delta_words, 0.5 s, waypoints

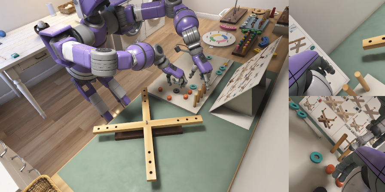R 105 653 741, 1 100 -1, 95 -1 -30, 45, tips 15 17 124, 24 77 125, 7 77 125, -10 40 66. L 209 598 683, -6 100 -2, -56 -1 83, 70, tips 15 11 124, 16 -104 124, 6 -44 81, -10 -40 66. Base. Camera 736, -7 70 71, 99 10 0

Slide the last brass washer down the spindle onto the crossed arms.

R right 1 down 14 away 5 tipaway 0t500499500i500500500m500500500r500500500 L right 13 down 4 away 15 ccw 3 close 15t500486501i499509501m501501494r500500500 B500500500
